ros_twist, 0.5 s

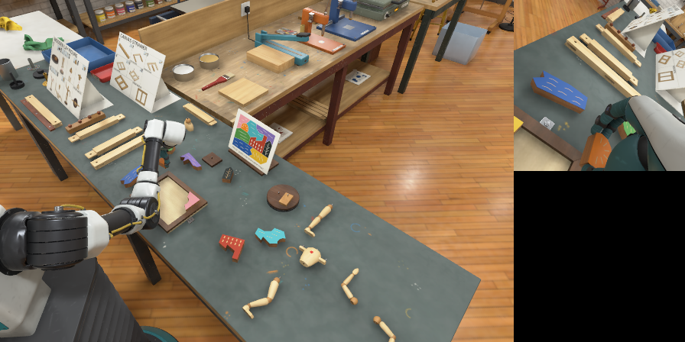R 609 -229 982, 2 1 -100, 69 72 2, 37, tips 15 20 124, 24 71 125, 7 72 125, -10 42 56, -22 42 51. Base. Camera -370 -544 1887, 71 -4 -71, -6 -100 0

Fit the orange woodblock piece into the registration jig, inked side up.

twist: {linear: {x: -0.004, y: 0.001, z: 0.002}, angular: {x: 0.00, y: -0.01, z: 0.00}}
gripper: {position: 0.022}
thumb: {thumb_x: 0.000, thumb_y: 0.000, thumb_z: 0.000}
index: {index_x: 0.000, index_y: 0.000, index_z: 0.000}
middle: {middle_x: 0.000, middle_y: 0.000, middle_z: 0.000}
ring: {ring_x: 0.000, ring_y: 0.000, ring_z: 0.000}
little: {little_x: 0.000, little_y: 0.000, little_z: 0.000}
cmd_vel: {linear: {x: -0.180, y: 0.027}, angular: {z: -0.234}}
